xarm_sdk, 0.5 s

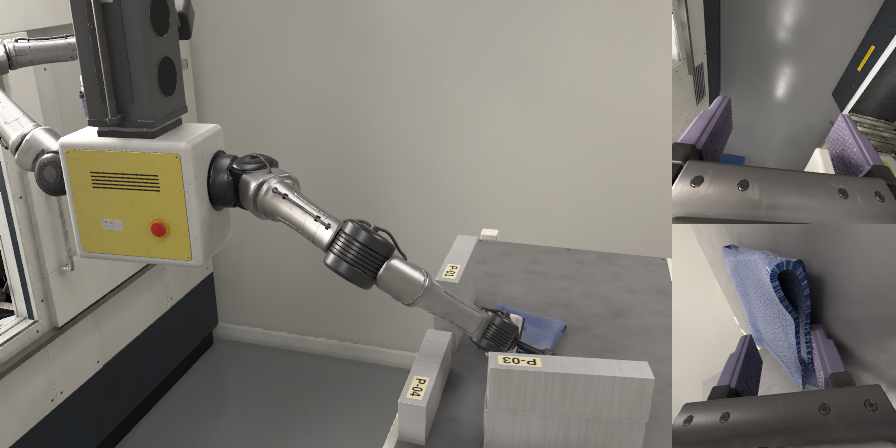R 45 -793 1291, 81 -23 -54, -52 15 -84, 50. L 368 316 1688, 0 0 -100, 0 -100 0, 94. Camera -1297 -765 2082, 90 24 -37, 25 -97 -3
right.set_servo_cartesian([45.3, -793.1, 1291.4, -122.7, 0.1, -106.0])
right.set_gripper_position(450)
left.set_servo_cartesian([367.8, 316.0, 1687.6, -180.0, 0.0, 0.0])
left.set_gripper_position(850)

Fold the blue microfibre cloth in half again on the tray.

right.set_servo_cartesian([50.0, -777.0, 1291.5, -122.8, 0.0, -104.9])
left.set_servo_cartesian([367.9, 315.8, 1687.5, -180.0, 0.0, 0.1])
